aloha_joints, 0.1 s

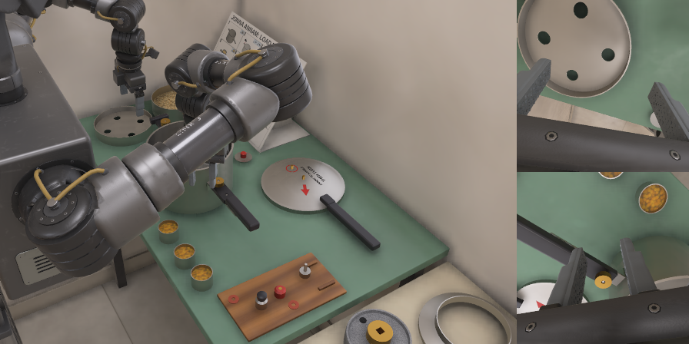R joints 108 -4 -103 110 -70 12 154, 400 21 197, 0 0 -100, -76 65 0, 35. L joints 112 67 -126 110 -78 -4 -47, 418 521 134, -1 15 -99, 4 -99 -15, 101. Torso joints 746. Base. Camera -13 -851 988, 42 66 -62, 85 -52 3
[1.954, 1.175, -2.208, 1.922, -1.362, -0.065, -0.821, 0.92, 1.890, -0.068, -1.805, 1.916, -1.226, 0.214, 2.687, 0.32, 0.746, 0.000, 0.000, 0.000]

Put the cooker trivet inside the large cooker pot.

[1.949, 1.188, -2.249, 1.904, -1.339, -0.107, -0.445, 0.92, 1.894, -0.066, -1.802, 1.917, -1.227, 0.218, 2.687, 0.32, 0.744, 0.000, 0.000, 0.000]
